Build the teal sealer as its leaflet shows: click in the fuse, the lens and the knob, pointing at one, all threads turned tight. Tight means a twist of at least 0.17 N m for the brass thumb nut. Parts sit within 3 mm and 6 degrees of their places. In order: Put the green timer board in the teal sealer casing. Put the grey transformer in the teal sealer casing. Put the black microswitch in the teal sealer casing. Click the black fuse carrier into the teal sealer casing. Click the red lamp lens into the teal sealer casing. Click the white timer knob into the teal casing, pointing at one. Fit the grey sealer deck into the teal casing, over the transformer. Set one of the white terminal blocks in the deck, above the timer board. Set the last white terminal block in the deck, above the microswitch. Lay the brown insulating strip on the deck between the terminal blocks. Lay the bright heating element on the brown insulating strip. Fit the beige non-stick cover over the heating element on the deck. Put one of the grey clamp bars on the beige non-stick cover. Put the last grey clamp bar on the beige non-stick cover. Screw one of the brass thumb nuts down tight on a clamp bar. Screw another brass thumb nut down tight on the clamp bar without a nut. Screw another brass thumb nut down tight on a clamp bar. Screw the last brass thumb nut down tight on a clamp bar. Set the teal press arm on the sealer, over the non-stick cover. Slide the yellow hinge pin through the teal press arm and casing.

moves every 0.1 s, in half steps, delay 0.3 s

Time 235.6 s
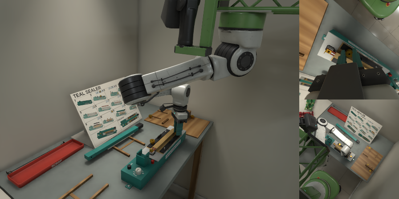C522 R542640471501600499514499401022e490559411

R500500500502604500500
R500500500500606498500
R500500500500606498500
R500500500500598500500
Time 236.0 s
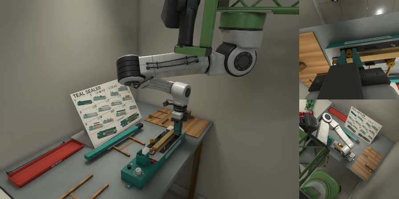C522 R542640471500600499441499419022e486545423

R500500500500562500500
R500500500500524500500
hold
hold
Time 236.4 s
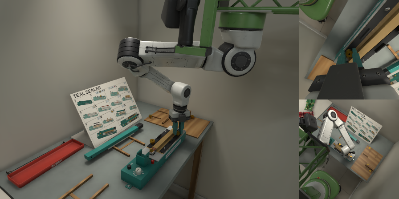C522 R542640470500600499402500481022e485533436

R500500500500504500510
hold
hold
hold
hold
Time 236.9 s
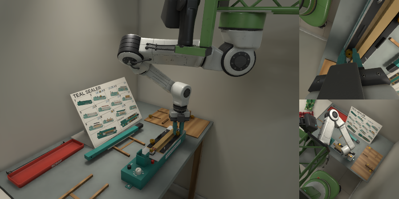C522 R542640471500600499400500491022e486531438

R502498500
hold
hold
R500500500
hold
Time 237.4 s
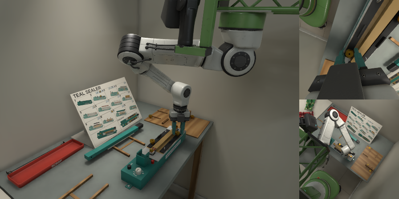C522 R542640471500600499400500492032e486531438

hold
R500486500
R500470502500498500503
R498450508500492500500
R493440516500482500500
R482458535500460500500
R475484553500442500500
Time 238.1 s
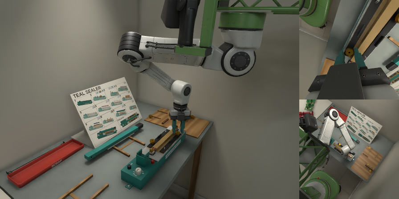C522 R542637471500600499400500491032e486528438

R470498562500434500500
R470500564500432500500
R472500564502432500500
R470500562502432502500
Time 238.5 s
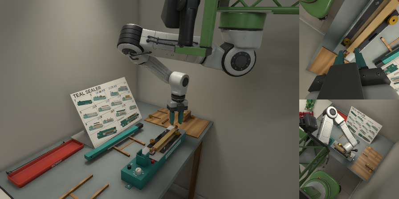C522 R539629478501600499406500465035e486523436

R470500562500432500500e501518518
R470500562500432500500
R470500562500434500500
R470500562500434502500
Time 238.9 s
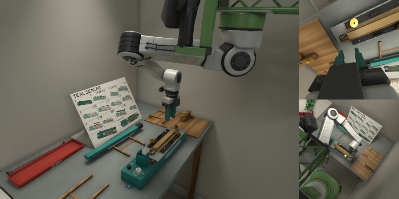C522 R533629491500600500435500424035e486528437

R470500562502432502500e504514530
R472500563502432500500e508514533
R470498562500432500500e508512535
R470500562500432500500
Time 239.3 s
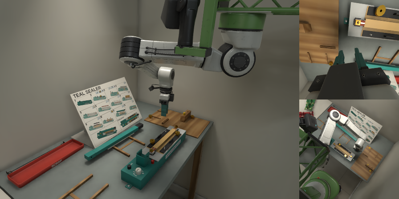C522 R526629504501600499479500402035e486533442

R470500562500432502500
R470498562500434502500
R470500562500434500500e514510541
R470500562502432500500
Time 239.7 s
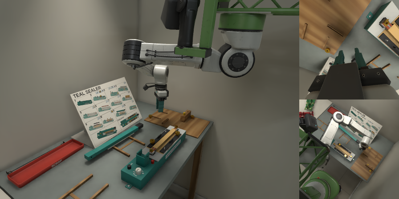C522 R520629518501600500529500404035e488536450

R470498562502432502500
R472502561500434502500
R477522553500442500500e522524543
R481546543500454500500e522534535
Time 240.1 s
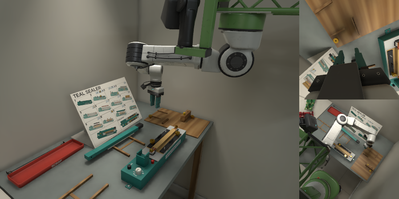C522 R513629531500600500572500430035e491539458

R489560525502474500500e518540527
R496564508
R498548500
R500530498
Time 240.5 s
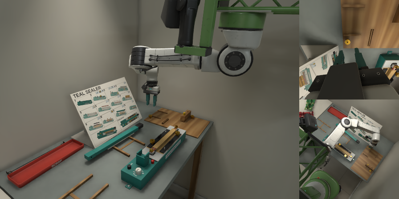C522 R508633542500600499594499467035e495544467

R500512500500500502500
R500504500
hold
hold
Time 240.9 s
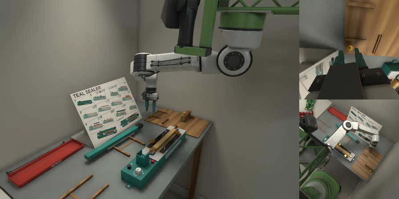C522 R507644544500600500595500470035e497551469

hold
R502508500
R502520500
R502532500
R502536500
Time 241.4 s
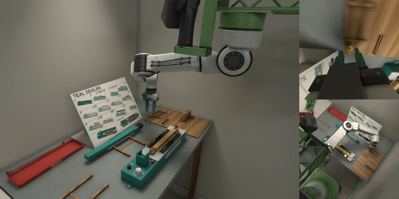C522 R507645544500600500595500470035e497551469

R502530498
R500520498500500500465
hold
R500502500
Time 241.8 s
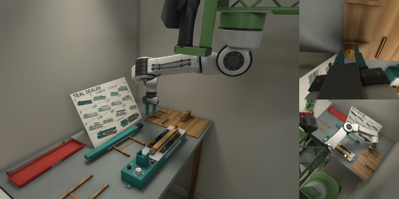C522 R508651544500600500595500470035e499556470

hold
hold
hold
hold
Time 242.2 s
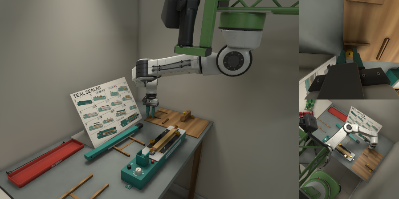C522 R508653543500600500595500470024e499557470

hold
R500488500e496484500
R500472500
R500448500
R502426498
R502408494500498500500e479442481
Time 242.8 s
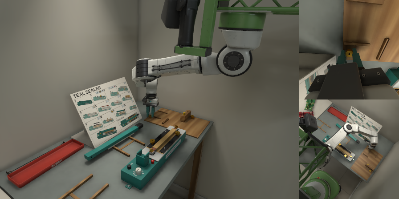C522 R507653543500600500595500470023e499556470

R505404484500492500500e477436475
R513426457498474498500e474442460
R524454427498458498500
R529478410500446500500
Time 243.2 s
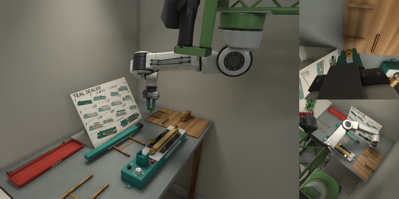C522 R508638543500600500596501471023e496547468

R532492402500442500500
R532500398498440498500e478478429
R532502398498440498500
R532500400498440500500
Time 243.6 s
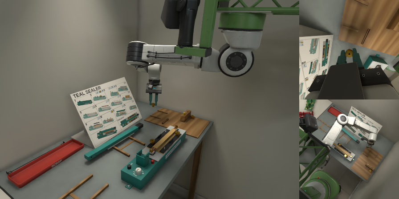C522 R512627530499600501600501498023e490537456

R532502398498440500500
R532500398500440498500
R532500400500442498500e494494424
R532502404498444500500e498498434
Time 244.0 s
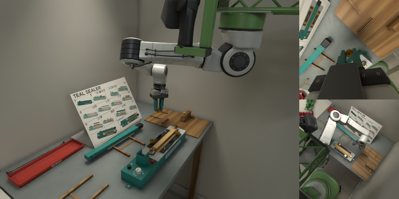C522 R519627508500600500591500541023e486533441

R529508414498448500500e500506438
R519528443500466498500
R507544474500486500500
R502540494498496500500
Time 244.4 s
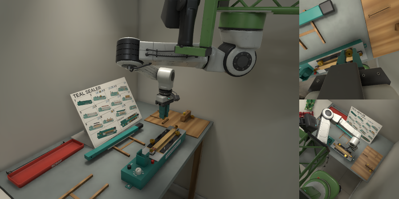C522 R525627487500600500566500575023e485532425

R502524500
R500510500
R500504500
hold
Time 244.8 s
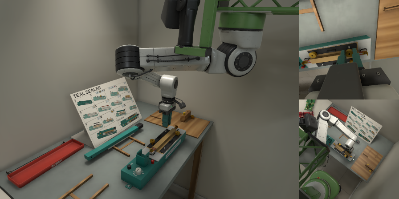C522 R528634480500600500554500584023e485538420

hold
hold
R500504500
R500508500
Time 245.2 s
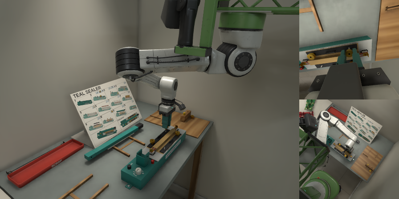C522 R528636480500600499554500584023e485540420

R500510500e500502504
R500512500e500502506
R500512500
R500510500
R502506500
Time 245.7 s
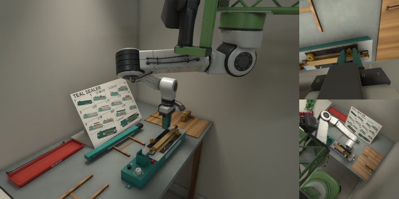C522 R528637480500600499554500584023e485540420

hold
hold
R502502500500546500500
R502502500502592500500e498466530
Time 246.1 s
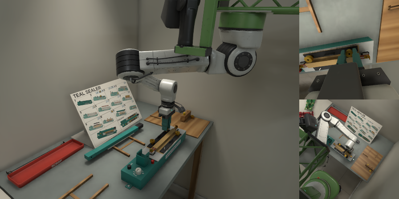C522 R528639480500600500554500584023e485541421

R500502500500610500500
R500502500500612500500e500456542
R500502500500614500500
R502502500500614500500e503458544
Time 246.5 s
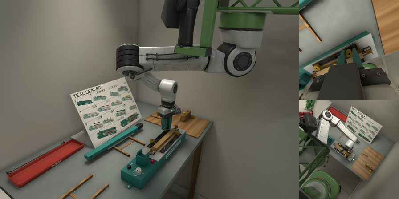C522 R528639480500600500583500555022e485538424

R502502500500614500500
R502502500500614500500e504474530
R500502500500612500500e503486518
R500502500500612500500e500500502
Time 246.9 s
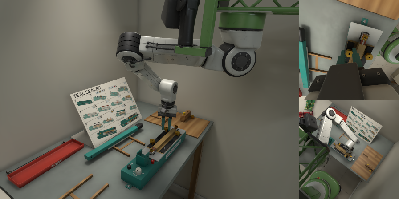C522 R528639480500600500597500476022e485529432

R500502500500614500500
R502502500502614500500e500498502
R502502500500612500500e498502498
R502502500500604500500e498508496
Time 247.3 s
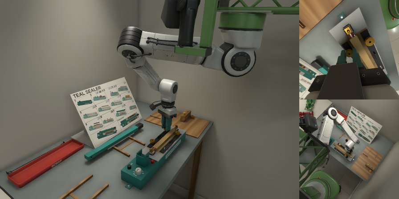C522 R528639480500600500549500413022e486525436

R502502500500568500500
hold
hold
hold
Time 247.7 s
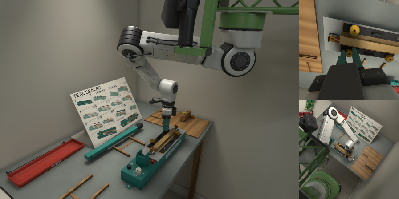C522 R528639480500600500474500403022e486524436

R500502500500546498500e498502494
R500502500500592498500e500498500
R502502500500610500500e498502498
R502502500500612500500e500504502
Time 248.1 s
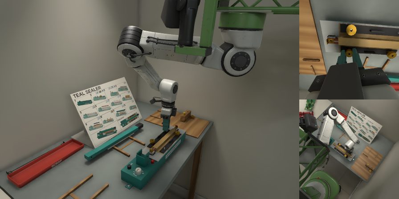C522 R528639480500600500466500406022e486524437

R502502500500614500500e498504498
R502502500500614500500
R502502500500612498500
R502502500500604498510
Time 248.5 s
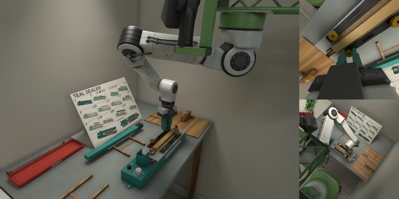C522 R528639480500600500409500459022e486524437

R502502500500566500508
R502502500500526500500
hold
R500502500
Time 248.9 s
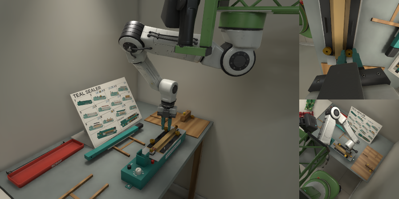C522 R528639480500600500406500533022e487520442

hold
hold
hold
hold
R500498500500456500500
